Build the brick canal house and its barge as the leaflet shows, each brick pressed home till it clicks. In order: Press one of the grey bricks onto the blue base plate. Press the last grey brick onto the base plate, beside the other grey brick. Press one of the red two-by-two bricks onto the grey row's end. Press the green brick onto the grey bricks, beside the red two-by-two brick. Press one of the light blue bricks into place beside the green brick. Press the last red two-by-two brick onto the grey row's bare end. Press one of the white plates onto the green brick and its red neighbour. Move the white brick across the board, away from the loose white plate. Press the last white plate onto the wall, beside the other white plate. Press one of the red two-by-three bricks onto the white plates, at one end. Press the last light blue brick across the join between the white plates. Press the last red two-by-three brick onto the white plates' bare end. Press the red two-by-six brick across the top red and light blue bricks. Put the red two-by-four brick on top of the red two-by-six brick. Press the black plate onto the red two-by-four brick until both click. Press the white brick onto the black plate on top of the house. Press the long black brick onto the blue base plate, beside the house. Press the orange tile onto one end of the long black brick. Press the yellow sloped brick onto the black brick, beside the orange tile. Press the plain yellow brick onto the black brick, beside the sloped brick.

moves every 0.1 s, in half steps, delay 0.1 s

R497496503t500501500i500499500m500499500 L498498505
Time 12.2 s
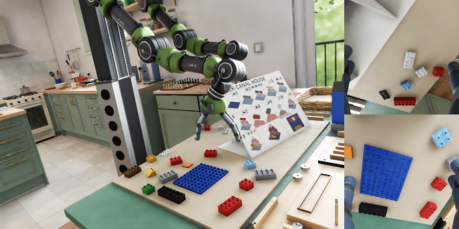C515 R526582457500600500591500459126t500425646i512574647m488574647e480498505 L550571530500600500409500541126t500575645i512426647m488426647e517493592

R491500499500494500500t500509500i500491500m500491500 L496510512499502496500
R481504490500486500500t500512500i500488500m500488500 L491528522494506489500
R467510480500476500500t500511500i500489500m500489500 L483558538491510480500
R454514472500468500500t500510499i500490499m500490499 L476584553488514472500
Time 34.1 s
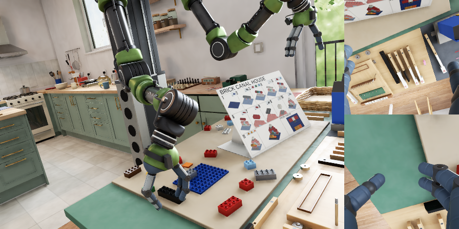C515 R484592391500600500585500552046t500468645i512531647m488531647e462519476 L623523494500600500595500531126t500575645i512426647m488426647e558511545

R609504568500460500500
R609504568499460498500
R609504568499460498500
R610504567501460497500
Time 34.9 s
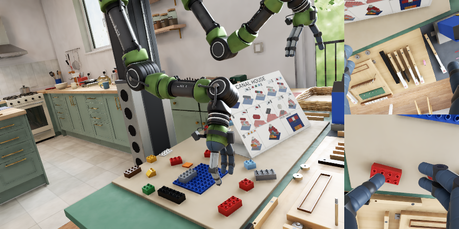C515 R523594414499600500551500586046t500468645i512531647m488531647e467520485 L624523494500600500595500531126t500575645i512426647m488426647e558511545

R609504568499460498500
R608502566501462497500
R605502565502462499500
R594502556502466499500
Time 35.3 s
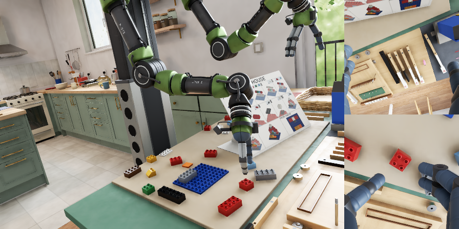C515 R542595426500600500529500596046t500468645i512531647m488531647e474519486 L624523494500600500595500531126t500575645i512426647m488426647e558511545

R576502548500472500500
R547500530499482498500
hold
hold
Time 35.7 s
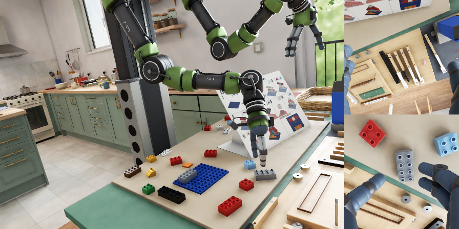C515 R555595433499600500514501599046t500468645i512531647m488531647e482517486 L624523494500600500595500531126t500575645i512426647m488426647e558511545

hold
hold
hold
hold
hold
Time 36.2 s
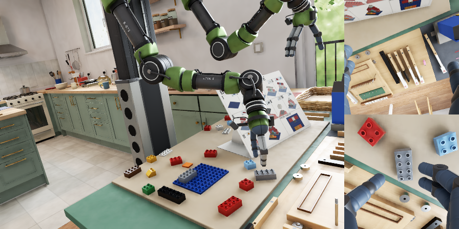C515 R555595433500600500513500599046t500468645i512531647m488531647e481517486 L624523494500600500595500531126t500575645i512426647m488426647e558511545

R497498499
hold
hold
hold
R508530506
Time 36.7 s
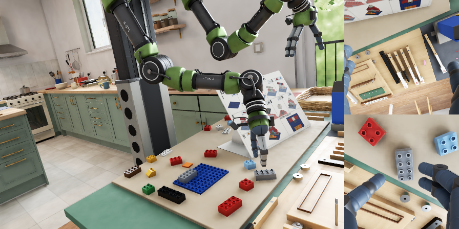C515 R555595433500600500513500599046t500468645i512531647m488531647e481517486 L624523494500600500595500531126t500575645i512426647m488426647e558511545

R517562507
R517578507
R510570505502500499500
R503544503
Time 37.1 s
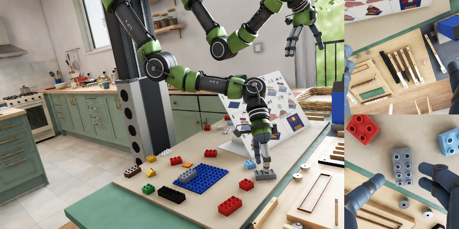C515 R557604434500600500513500599046t500468645i512531647m488531647e487514484 L624523494500600500595500531126t500575645i512426647m488426647e558511545

R499520503
hold
hold
hold
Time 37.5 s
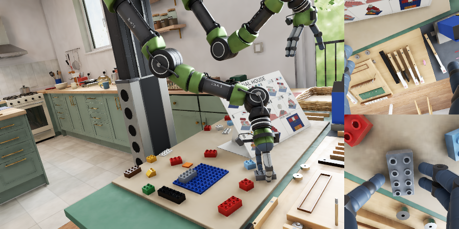C515 R558610434500600501513499599046t500468645i512531647m488531647e491512483 L624523494500600500595500531126t500575645i512426647m488426647e558511545

Rt500504500i500495500m500496500
Rt500505500i500494500m500495500
Rt500505500i500494500m500495500
Rt500505500i500494500m500495500 L498498501
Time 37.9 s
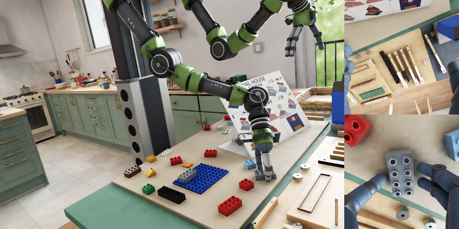C515 R558610434500600501513499599041t500471645i512528647m488528647e491512483 L624523494500600500595500531126t500575645i512426647m488426647e558511545

Rt500505500i500494500m500495500
Rt500505500i500494500m500495500
Rt500505500i500494499m500495500
Rt500499500i500499499m500498500
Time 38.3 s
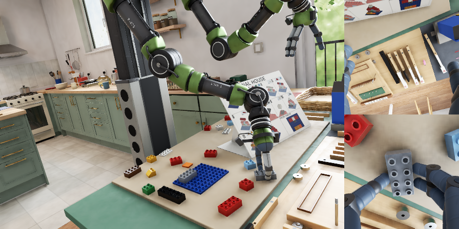C515 R558610434500600501513499599030t500476645i512522647m488523647e491512483 L624523494500600500595500531126t500575645i512426647m488426647e558511545

Rt500509497i500492497m500493498
Rt500519492i500485494m500486495
Rt500526488i500479492m500481492
Rm500481493
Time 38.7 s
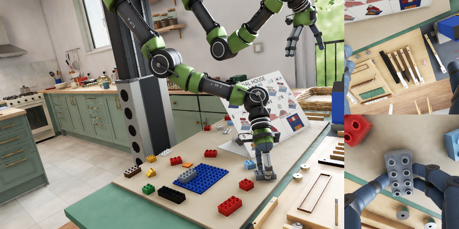C515 R558610434500600501513499599027t500477645i512521646m488521646e491512483 L624523494500600500595500531126t500575645i512426647m488426647e558511545

R498494501t500523490
R496472501500498500500
R489448506500496500500
R466440518500484500500
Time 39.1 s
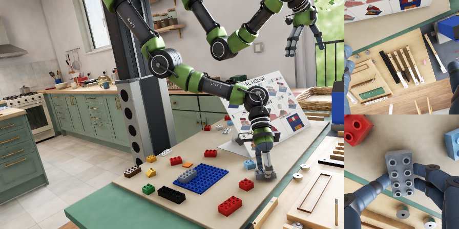C515 R558608434500600501513499599026t500479644i512521646m488521646e490513483 L624523494500600500595500531126t500575645i512426647m488426647e558511545

R441446531501470502500
R420468543501460502500
R412486546501456502500
R410500546503456501500
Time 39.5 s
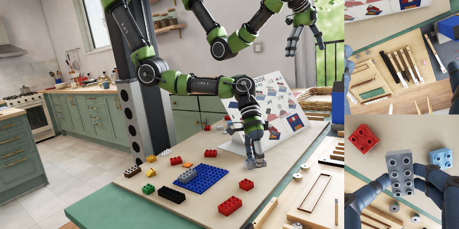C515 R550599438499600501499499600026t500479644i512521646m488521646e474520490 L624523494500600500595500531126t500575645i512426647m488426647e558511545

R412504546503456501500
R412506546502456499500
R413506547502456499500
R413506547502456499500
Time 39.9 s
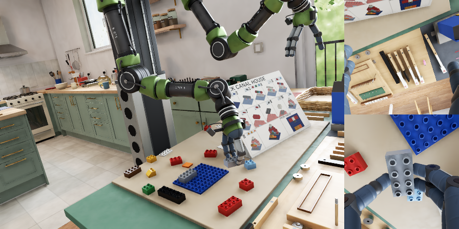C515 R535600446499600502472498596026t500479644i512521646m488521646e455523499 L624523494500600500595500531126t500575645i512426647m488426647e558511545

R413504547503456501500
R412504546503456501500
R414504545502456499500
R425504541502460499500
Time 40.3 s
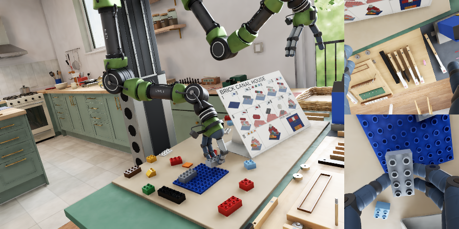C515 R519601454498600502447497585026t500479644i512521646m488521646e438522507 L624523494500600500595500531126t500575645i512426647m488426647e558511545

R440504534502468499500
R462502520
R482500508500492500500
hold
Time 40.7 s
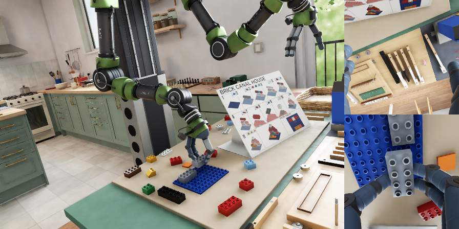C515 R508601460497600503431496573026t500479644i512521646m488521646e427519515 L624523494500600500595500531126t500575645i512426647m488426647e558510545

hold
R499500503
hold
R495502504500502500500t500522491m500480492
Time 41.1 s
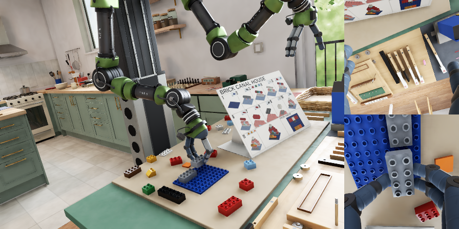C515 R508601460497600503431496572026t500479644i512521646m488521646e427519515 L624523494500600500595500531126t500575645i512426647m488426647e558510545

R491504505502504499500
hold
R495504504
R499514503
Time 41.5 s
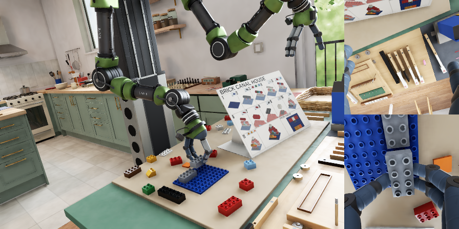C515 R507602461498600504432496573026t500479644i512521646m488521646e426519516 L624523494500600500595500531126t500575645i512426647m488426647e558511545

R498524501
R500526500
R499520498
R500512500
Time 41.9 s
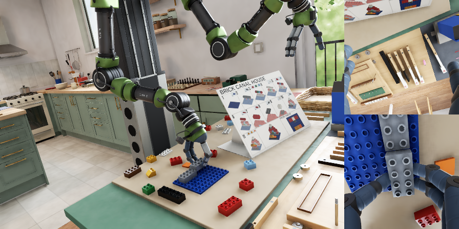C515 R507605461498600504432496573026t500479644i512521646m488521646e427519515 L624523494500600500595500531126t500575645i512426647m488426647e558511545

R500508500
R498504501
R496502501
R492502503
